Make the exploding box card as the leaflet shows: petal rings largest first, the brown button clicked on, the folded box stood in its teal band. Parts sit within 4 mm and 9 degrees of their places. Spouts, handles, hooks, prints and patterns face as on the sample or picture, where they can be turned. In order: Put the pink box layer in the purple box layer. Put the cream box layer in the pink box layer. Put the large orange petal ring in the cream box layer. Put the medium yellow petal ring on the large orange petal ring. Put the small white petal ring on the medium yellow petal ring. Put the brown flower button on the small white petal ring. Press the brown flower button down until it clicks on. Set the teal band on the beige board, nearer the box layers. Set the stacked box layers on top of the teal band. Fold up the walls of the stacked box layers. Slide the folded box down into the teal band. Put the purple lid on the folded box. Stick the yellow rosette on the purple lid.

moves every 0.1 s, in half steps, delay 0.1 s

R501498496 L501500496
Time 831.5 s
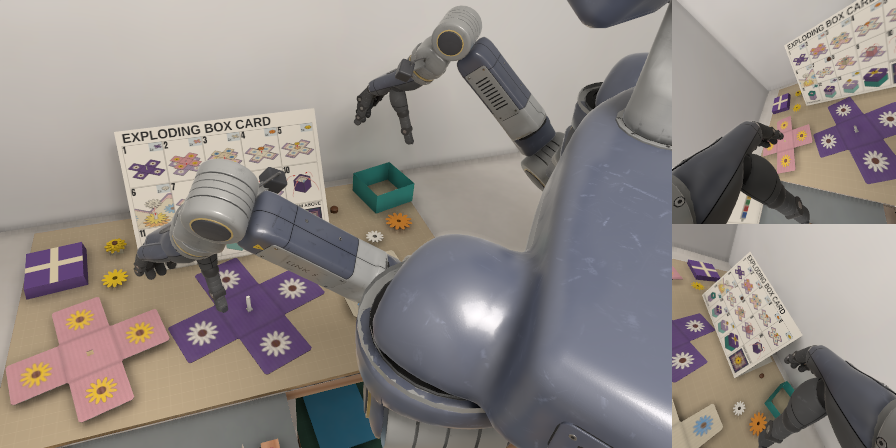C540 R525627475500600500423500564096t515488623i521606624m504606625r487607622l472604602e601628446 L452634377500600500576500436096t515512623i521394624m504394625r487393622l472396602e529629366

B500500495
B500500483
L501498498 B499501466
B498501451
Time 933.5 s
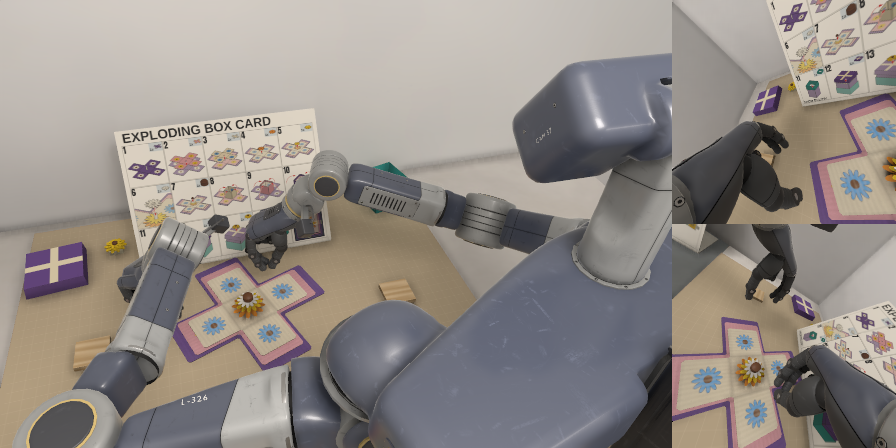C540 R472680437500600500401500512005t515538624i524559625m507557625r490540565l478540558e571651433 L425678407500600500580500441060t515491625i524415626m506416625r490460566l478461559e439626312

R573494575500528500500l501500501
R575496575499528498500
R575496575499528498500l501499501
R575494575500528500500
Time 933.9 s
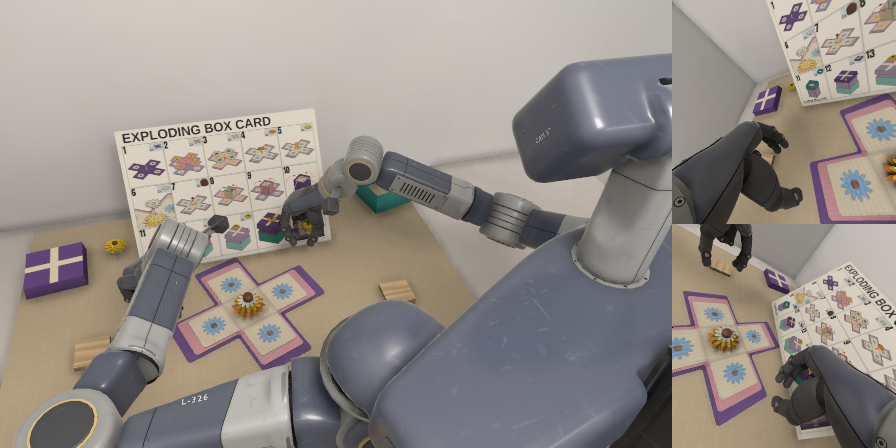C540 R486679452500600500405500531018t515530624i524563625m507564625r490540566l479540559e584654438 L425678408500600500580500441060t515491625i524415626m506416625r490460566l478461559e440626312

R575494575500528500500e551504511
R573496575500528500500e548500510
R573494575500526500500e543500507
R575494575500528500500e538500504
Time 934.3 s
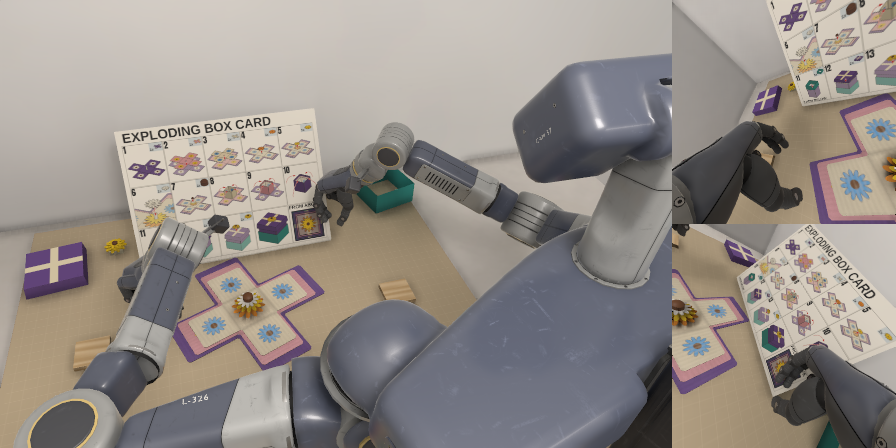C540 R504678470499600500415500552019t515530624i524563625m507564625r490540566l479539560e596656440 L425678408500600500580500441060t515491625i524415626m506416625r490460566l478461559e440626312

R575496575501528498500e536498504
R573496575501528498500e532496504
R573494575500528500500e530494504
R573494575500528500500e528492505
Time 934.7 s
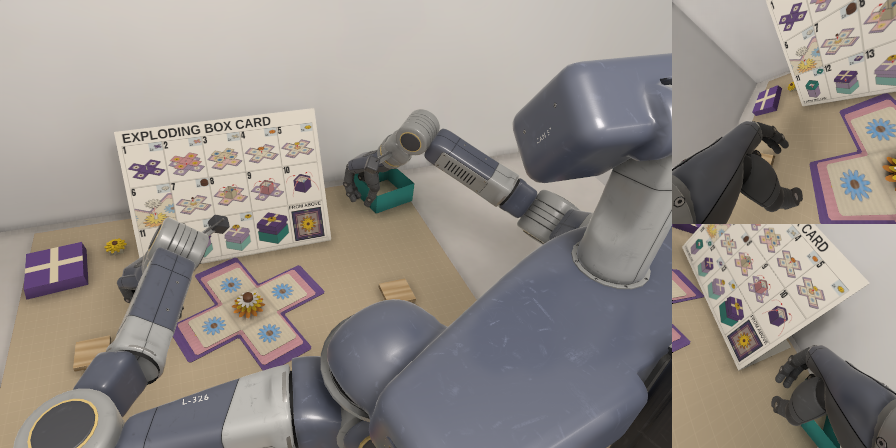C540 R520677487500600500428500569019t515530624i524563625m507564625r490540566l479539560e604656440 L425678408500600500580500441060t515491625i524415626m506416625r490460566l478461559e440626312

R575496575500528500500e524492504
R572496572500528500500e521490502
R566498567502526499500e518490503
R552508552502520499500e511494503
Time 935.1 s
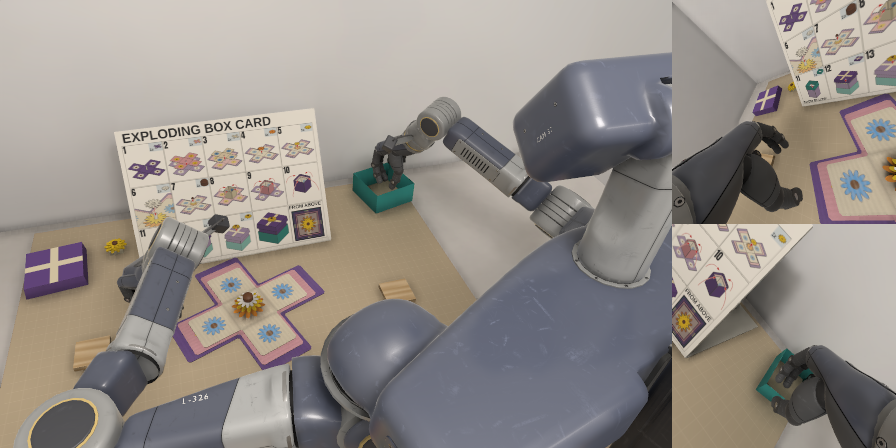C540 R535676503500600499444500583019t515530624i524563625m507564625r490540566l479539560e610654441 L425678408500600500580500441060t515491625i524415626m506416625r490460566l478461559e440626312

R534518532500512500500
R517520516500506500500
R507516504
R501508498
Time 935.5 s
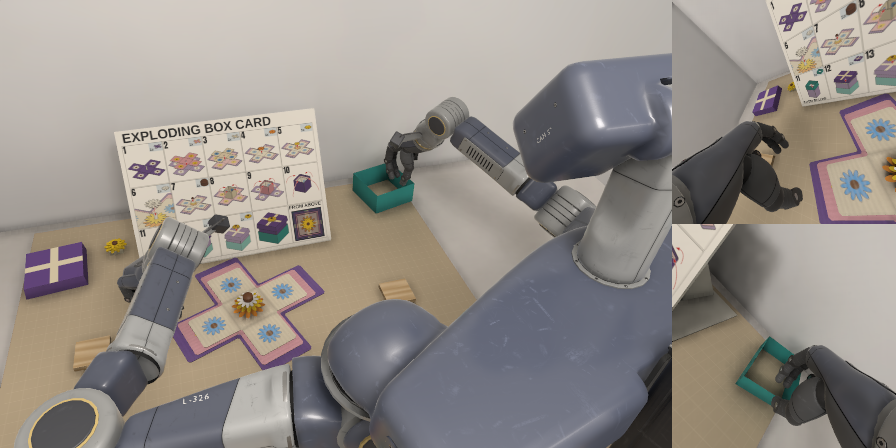C540 R541680510500600499451500587019t515530624i524563625m507564625r490540566l479539560e613654441 L425678408500600500580500441060t515491625i524415626m506416625r490460566l478461559e440626312

hold
hold
hold
hold
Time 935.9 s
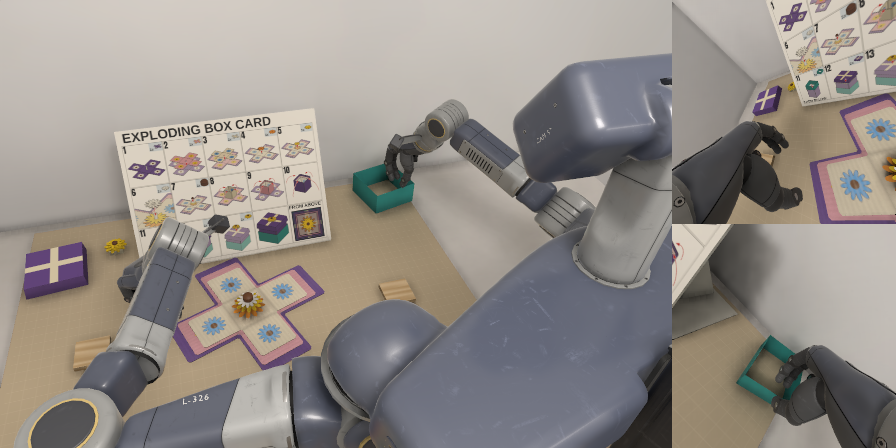C540 R541681510500600500451500587019t515530624i524563625m507564625r490540566l479539560e613655441 L425678408500600500580500441060t515491625i524415626m506416625r490460566l478461559e440626312

hold
hold
R499510498
R498522499
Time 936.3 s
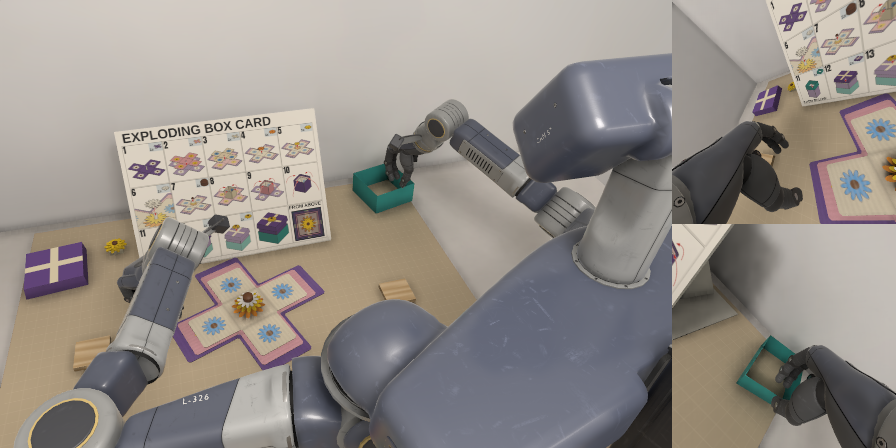C540 R541681510500600500451500587019t515530624i524563625m507564625r490540566l479539559e613655441 L425678408500600500580500441060t515491625i524415626m506416625r490460566l478461559e440626312

R498528501502500499500
R500530500
R501532498
R501530498
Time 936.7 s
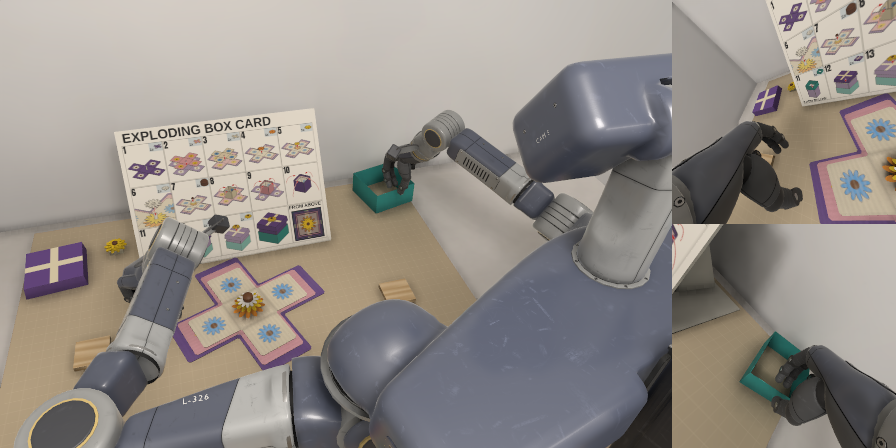C540 R541687510500600500451500587019t515530624i524563625m507564625r490540566l479539560e612657439 L425678408500600500580500441060t515491625i524415626m506416625r490460566l478461559e440626312

R502526499
R502518499
R501510498
hold
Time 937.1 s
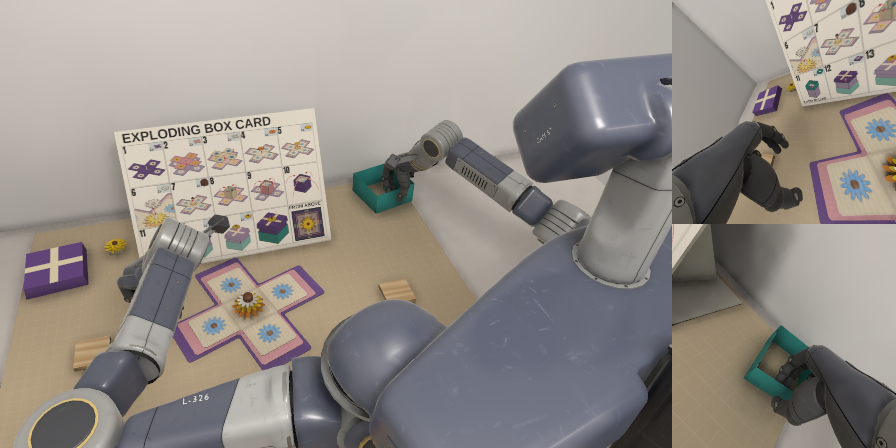C540 R541693510500600500451500587019t515530624i524563625m507564625r490540566l479539560e612660438 L425678408500600500580500441060t515491625i524415626m506416625r490460566l478461559e440626312

hold
Rt500504500i500497500m500497500
Ri500496500m500496500
Rt500504500i500496500m500496500
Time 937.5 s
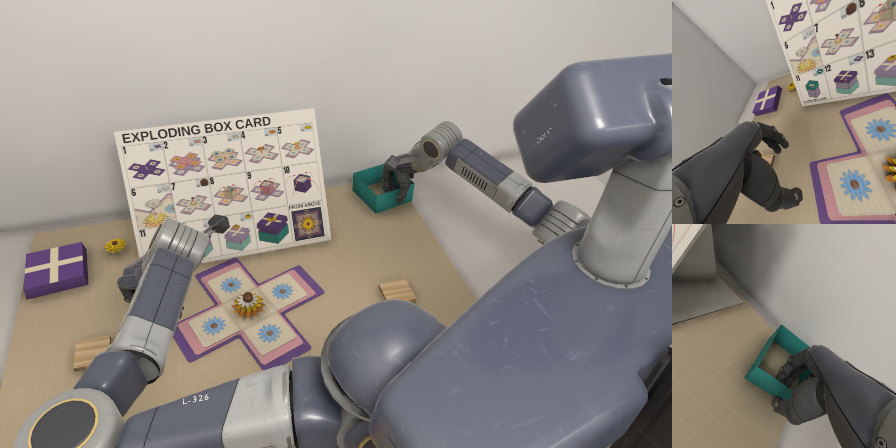C540 R541693510500600500451500587015t515532624i524562625m507562625r490540566l479539560e612660438 L425678408500600500580500441060t515491625i524415626m506416625r490460566l478461559e440626312

Rt500504500i500496500m500496500
Rt500504500i500496500m500496500
Rt500504500i500496500m500496500
Rt500504500i500496500m500496500
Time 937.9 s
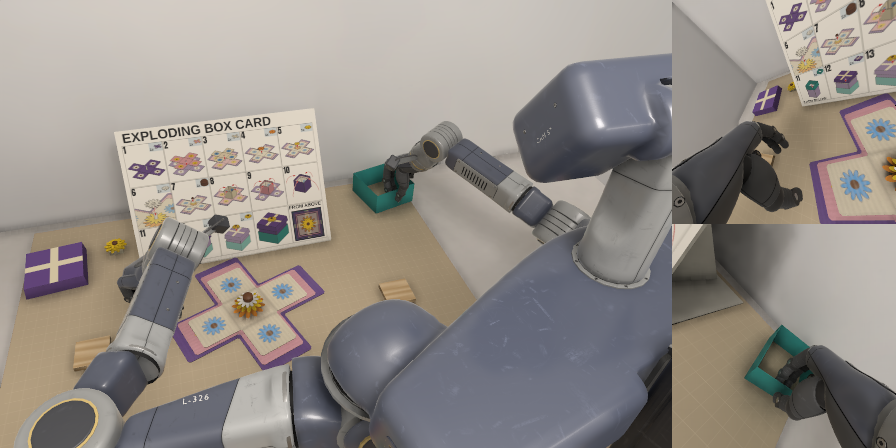C540 R541693510500600500451500587005t515537624i524557625m507557625r490540566l479539560e612660438 L425678408500600500580500441060t515491625i524415626m506416625r490460566l478461559e440626312

Rt500504500i500495500m500495500
Rt500504500i500495500m500495500
Rt500502499i499499499m500500499
Rt500507497i499499498m499499498r500500498l500500499
